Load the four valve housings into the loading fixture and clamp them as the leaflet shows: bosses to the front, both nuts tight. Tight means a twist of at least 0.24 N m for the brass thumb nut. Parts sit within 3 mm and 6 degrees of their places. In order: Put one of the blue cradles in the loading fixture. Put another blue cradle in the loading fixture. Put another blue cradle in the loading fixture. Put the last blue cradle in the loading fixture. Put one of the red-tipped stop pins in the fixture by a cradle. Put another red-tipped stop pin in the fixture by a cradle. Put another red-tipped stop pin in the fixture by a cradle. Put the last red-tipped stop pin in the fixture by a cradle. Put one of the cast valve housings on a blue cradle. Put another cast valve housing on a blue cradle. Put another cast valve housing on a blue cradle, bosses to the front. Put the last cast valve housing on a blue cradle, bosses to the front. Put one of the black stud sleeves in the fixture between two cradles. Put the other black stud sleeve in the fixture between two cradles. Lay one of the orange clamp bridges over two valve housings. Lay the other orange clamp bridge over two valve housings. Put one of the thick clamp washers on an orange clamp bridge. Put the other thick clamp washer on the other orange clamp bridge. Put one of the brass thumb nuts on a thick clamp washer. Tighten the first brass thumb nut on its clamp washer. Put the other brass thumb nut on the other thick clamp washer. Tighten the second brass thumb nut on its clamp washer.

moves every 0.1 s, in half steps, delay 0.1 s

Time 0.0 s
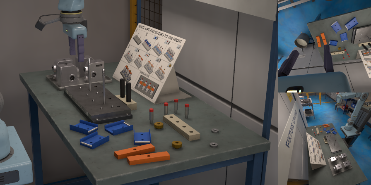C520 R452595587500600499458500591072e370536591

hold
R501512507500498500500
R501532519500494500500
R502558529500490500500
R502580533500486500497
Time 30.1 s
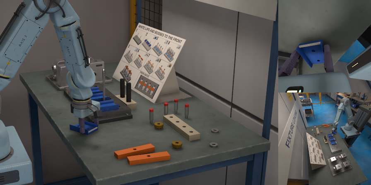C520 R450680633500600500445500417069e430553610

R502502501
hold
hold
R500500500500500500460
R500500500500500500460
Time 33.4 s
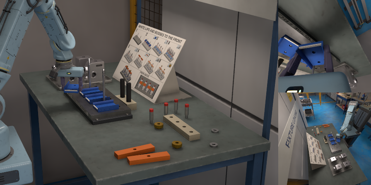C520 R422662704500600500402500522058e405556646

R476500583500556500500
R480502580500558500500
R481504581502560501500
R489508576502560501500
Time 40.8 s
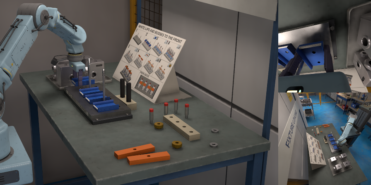C520 R429667741498600498457501590058e403581673

R503506499
R506516501
R503520502499502502500
R501516503
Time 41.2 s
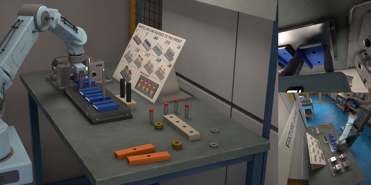C520 R430670741497600497458501591058e404583674

R500514500500500500500
R500512500
R498508499
hold
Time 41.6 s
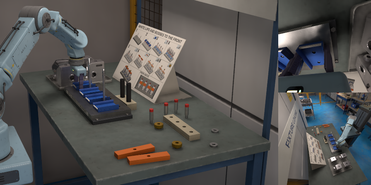C520 R430672741498600498457501590058e404584674

hold
R500500500500500500510
R500500500500500500507
hold
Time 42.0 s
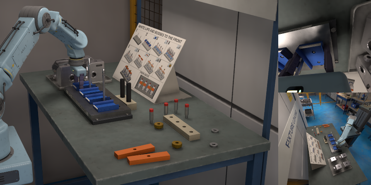C520 R430672741498600498457501590069e404584674

hold
hold
hold
hold
hold
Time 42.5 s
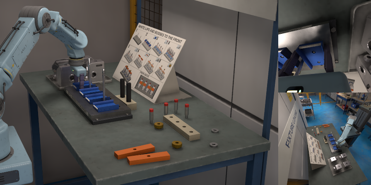C520 R430672741498600498457501590066e404584674

hold
hold
R489478499
R479454493500500500462
R465436476500496500500
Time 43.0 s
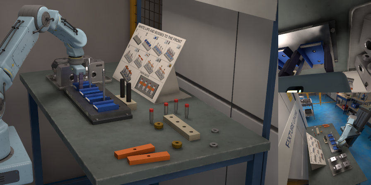C520 R426666740498600498457501590061e403581672

R463434456500490500500
R490434441500484500500
R527436432500482500500
R561446433500482500500
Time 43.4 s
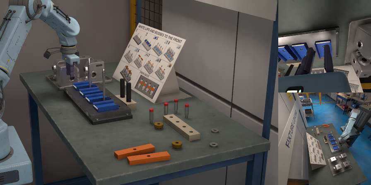C520 R427652727498600498447501585028e400566661

R575456437501482498500
R584474442501484498500
R590488443500486500500
R592500447500486500500
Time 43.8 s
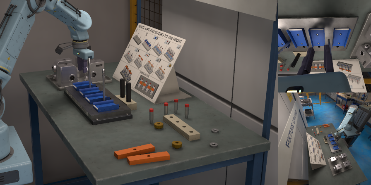C520 R443647716499600499438500579028e408561651

R596502449500486500500
R597502451500488500500
R598502452501488498500
R596502453501488498500
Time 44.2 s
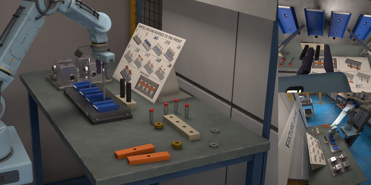C520 R467647704499600499430500571028e419562646

R596502453500488500500
R598504457500490500500
R598510457501490498500
R598516457501490498500
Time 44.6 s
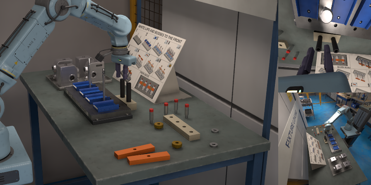C520 R485649696500600499425500566028e431568642

R598524457500492500500
R598530457500492500500
R594532459501492498500
R592530460501494498500
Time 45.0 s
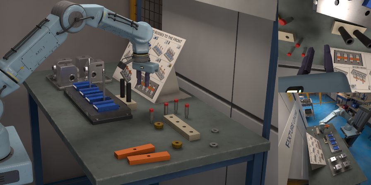C520 R509655685500600500420500560028e444578639

R587528464500494500500
R575524469500496500500
R560520475501496498500
R542514483
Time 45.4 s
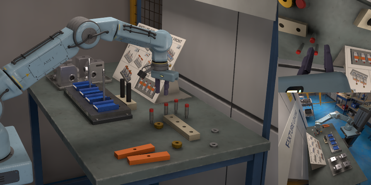C520 R524660679500600500418500558028e454591637

R527508490
R512504495
R503500499500500500500
R500500500
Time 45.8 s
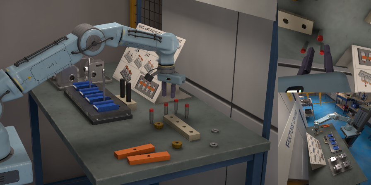C520 R526661678500600500418500558028e457594637

hold
R498502499
R493510492
R487518486
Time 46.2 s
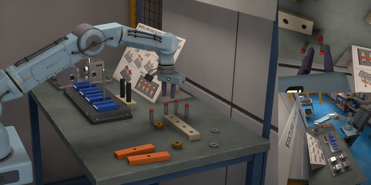C520 R525662677500600500418500557028e456593636

R491518488
R496518495
R500526500
R502532501
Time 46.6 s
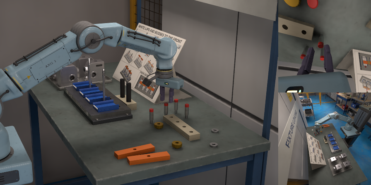C520 R524667676500600500418500557028e456592636

R502530501
R500522500
R501512498
R504508498
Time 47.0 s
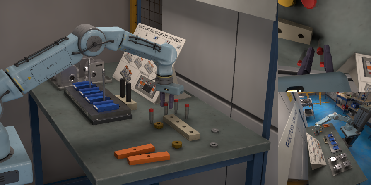C520 R524671676500600500418500557028e457595636

hold
hold
R500500500500500500472
hold
hold
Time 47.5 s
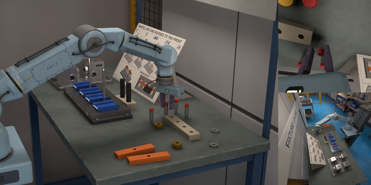C520 R525672675500600500418500557021e458595636

hold
hold
hold
hold
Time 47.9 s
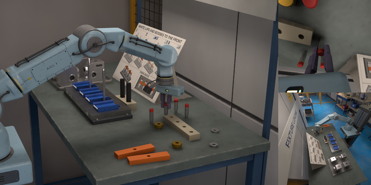C520 R525672675500600500418500557015e458595636

hold
R496480500
R487462502
R462456506
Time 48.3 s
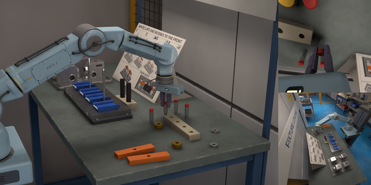C520 R524668675500600500418500558015e456592636

R434462511
R414470513
R405480513
R405484513
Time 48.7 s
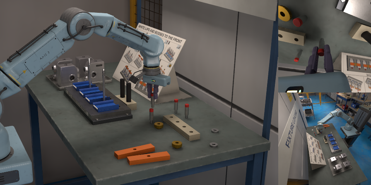C520 R504661678500600500418500557015e446577635

R404484515
R412486512
R420492512
R432494510
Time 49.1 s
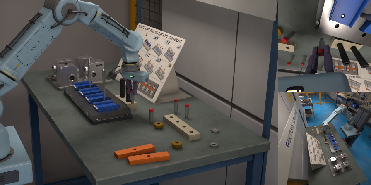C520 R485659681500600500418500557015e434565635

R447496509
R464498507
R476500502
R488500500
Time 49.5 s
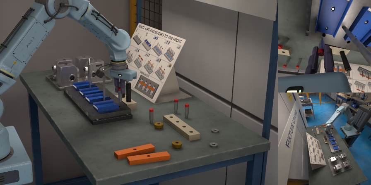C520 R478659682500600500418500557015e429562635

hold
hold
hold
R499514502e499506513
R499528502e503512515
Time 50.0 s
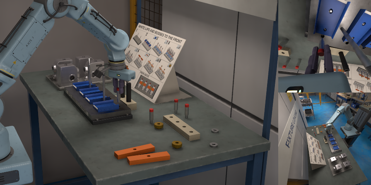C520 R478659682500600500418500557015e429562636

R499530502497500501500
R501522498
R500516500500500500500
R500516500
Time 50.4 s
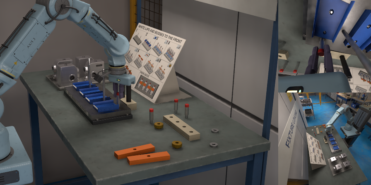C520 R478664683500600499418500557015e430564638

R500514500
R500510500
R500506500
hold
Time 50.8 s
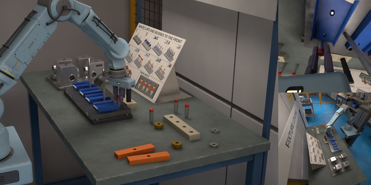C520 R478667683500600499418500557015e431565639

hold
R500502500500500500510
R500502500500500500507
hold
hold
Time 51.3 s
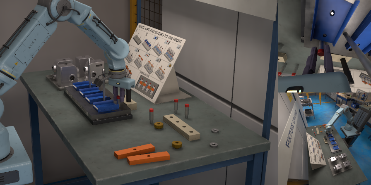C520 R478667683500600499418500557022e431565639

hold
hold
R499478502
R497456501
R502440497
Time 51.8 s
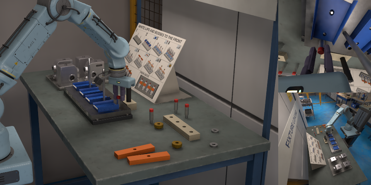C520 R478661683500600499418500557022e429563638

R513442489500502500506
R541466473500508500500
R567494455500514500500
R579514446500520500500
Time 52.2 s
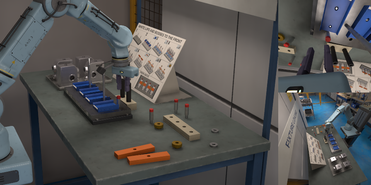C520 R488656676500600499423500563028e431562633

R579518446500522500500
R572518451500520500500
R568518453500518500500
R557514461501514498500
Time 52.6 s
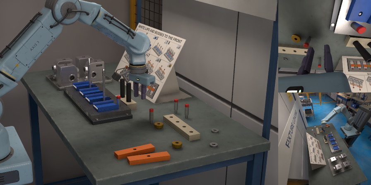C520 R502659666500600499432500573028e440568630

R545510470501510498500
R531508478
R520504486500502500500
R510502494500502500500
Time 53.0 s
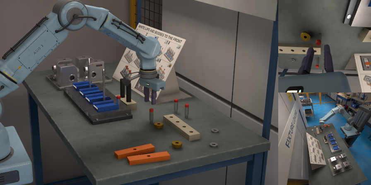C520 R509661661500600500435500576028e444571628

R503502499
hold
hold
R501514498
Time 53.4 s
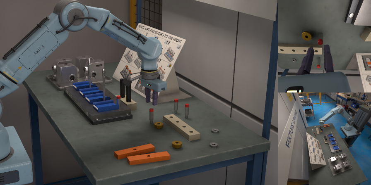C520 R510661661500600500436500577028e445571628

R501530498
R501538498
R503536499
R501530498
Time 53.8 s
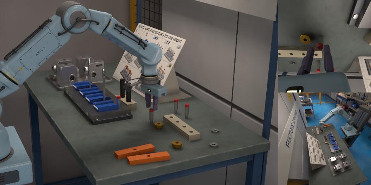C520 R510669660500600500436500577028e447574629

R500522500
R501512498
R504508498
hold
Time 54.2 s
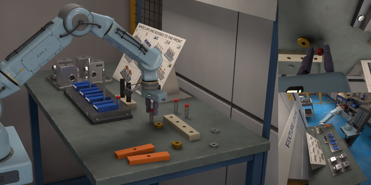C520 R510671660500600500436500577028e448576630

hold
R500500500500500500472
hold
hold
hold
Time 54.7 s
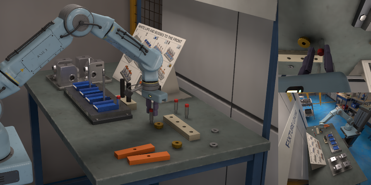C520 R510672660500600500436500577016e448576629

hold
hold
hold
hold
